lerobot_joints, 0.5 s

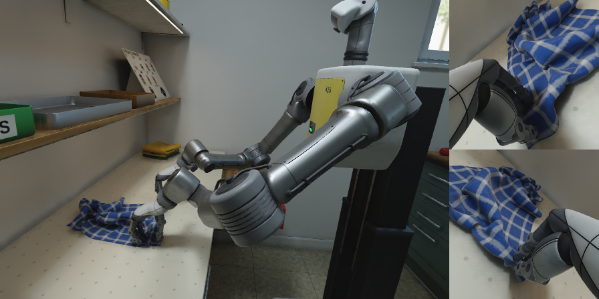R joints 24 24 -39 100 8 -70 42, 651 -149 840, 6 1 -100, 99 13 6, 0, tips 17 40 134, 25 54 136, 6 53 135, -11 51 132. L joints 52 36 -84 96 18 -64 89, 652 86 817, 1 0 -100, -100 4 -1, 30, tips 13 -20 135, 25 -68 136, 6 -64 135, -12 -66 131. Torso joints 800. Base. Camera 439 786 1313, -2 -97 -26, -100 0 7
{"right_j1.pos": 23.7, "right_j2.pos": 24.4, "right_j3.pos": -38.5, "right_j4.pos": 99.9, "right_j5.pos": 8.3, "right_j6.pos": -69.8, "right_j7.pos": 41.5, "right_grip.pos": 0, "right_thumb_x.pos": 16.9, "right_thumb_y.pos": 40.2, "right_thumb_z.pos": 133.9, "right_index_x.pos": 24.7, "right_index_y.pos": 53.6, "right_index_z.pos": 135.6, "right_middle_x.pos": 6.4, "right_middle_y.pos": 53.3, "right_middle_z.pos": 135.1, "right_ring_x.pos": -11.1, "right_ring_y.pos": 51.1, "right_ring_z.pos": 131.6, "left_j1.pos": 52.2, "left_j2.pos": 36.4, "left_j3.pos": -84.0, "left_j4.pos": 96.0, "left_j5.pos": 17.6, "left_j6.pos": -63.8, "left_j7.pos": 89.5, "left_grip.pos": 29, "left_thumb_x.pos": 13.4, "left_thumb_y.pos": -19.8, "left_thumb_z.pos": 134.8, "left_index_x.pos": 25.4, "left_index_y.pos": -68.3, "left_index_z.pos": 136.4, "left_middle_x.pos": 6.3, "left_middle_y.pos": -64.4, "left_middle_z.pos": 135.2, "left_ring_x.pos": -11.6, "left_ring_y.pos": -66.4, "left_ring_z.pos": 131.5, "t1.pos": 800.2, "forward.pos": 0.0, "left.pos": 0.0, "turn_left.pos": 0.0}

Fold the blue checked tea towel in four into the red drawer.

{"right_j1.pos": 23.7, "right_j2.pos": 24.4, "right_j3.pos": -38.5, "right_j4.pos": 100.1, "right_j5.pos": 8.3, "right_j6.pos": -69.9, "right_j7.pos": 41.5, "right_grip.pos": 0, "right_thumb_x.pos": 17.9, "right_thumb_y.pos": 52.3, "right_thumb_z.pos": 129.9, "right_index_x.pos": 22.9, "right_index_y.pos": 46.4, "right_index_z.pos": 132.8, "right_middle_x.pos": 6.1, "right_middle_y.pos": 50.2, "right_middle_z.pos": 133.6, "right_ring_x.pos": -11.1, "right_ring_y.pos": 51.0, "right_ring_z.pos": 131.6, "left_j1.pos": 51.9, "left_j2.pos": 36.3, "left_j3.pos": -84.1, "left_j4.pos": 95.9, "left_j5.pos": 17.4, "left_j6.pos": -63.6, "left_j7.pos": 89.5, "left_grip.pos": 0, "left_thumb_x.pos": 16.7, "left_thumb_y.pos": -46.9, "left_thumb_z.pos": 129.1, "left_index_x.pos": 23.8, "left_index_y.pos": -56.3, "left_index_z.pos": 132.5, "left_middle_x.pos": 6.3, "left_middle_y.pos": -61.3, "left_middle_z.pos": 133.5, "left_ring_x.pos": -11.5, "left_ring_y.pos": -60.6, "left_ring_z.pos": 131.5, "t1.pos": 800.0, "forward.pos": 0.1, "left.pos": 0.1, "turn_left.pos": 0.0}
